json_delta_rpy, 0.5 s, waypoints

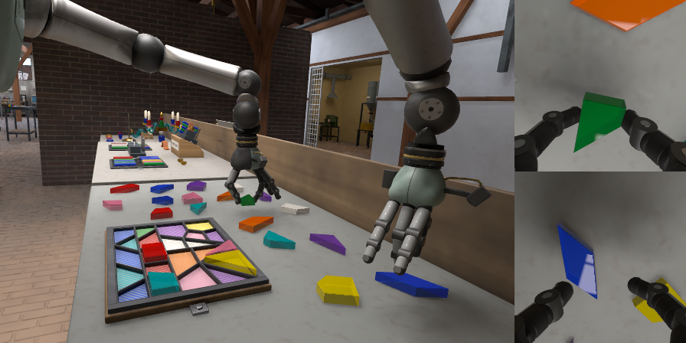R 653 -306 74, -4 -1 -100, -97 -23 4, 52, tips 0 -36 145, 23 102 129, 0 34 147, -23 102 129. L 629 173 46, 4 -2 -100, -99 13 -5, 34, tips 0 27 144, 23 -87 140, 0 -24 146, -23 -90 139. Base. Camera 155 -595 298, 54 82 -19, 84 -54 5

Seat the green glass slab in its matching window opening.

{"right": {"position": {"x": -0.4, "y": -0.8, "z": 0.2}, "rotation": {"roll": 0.1, "pitch": -0.1, "yaw": 0.4}, "grip": 0.42, "thumb": {"thumb_x": 0.0, "thumb_y": 0.5, "thumb_z": 0.1}, "index": {"index_x": 0.0, "index_y": 0.1, "index_z": -0.1}, "middle": {"middle_x": 0.0, "middle_y": -0.3, "middle_z": 0.0}, "ring": {"ring_x": 0.0, "ring_y": 0.1, "ring_z": -0.1}}, "left": {"position": {"x": -62.0, "y": -11.1, "z": 28.2}, "rotation": {"roll": 1.1, "pitch": 0.9, "yaw": -36.4}, "grip": 0.15, "thumb": {"thumb_x": 0.0, "thumb_y": -10.7, "thumb_z": -2.8}, "index": {"index_x": 0.0, "index_y": 8.3, "index_z": 4.6}, "middle": {"middle_x": 0.0, "middle_y": 15.6, "middle_z": -4.4}, "ring": {"ring_x": 0.0, "ring_y": 4.5, "ring_z": 2.5}}, "base": {"forward": -0.1, "left": -0.1, "turn_left": 0.0}}
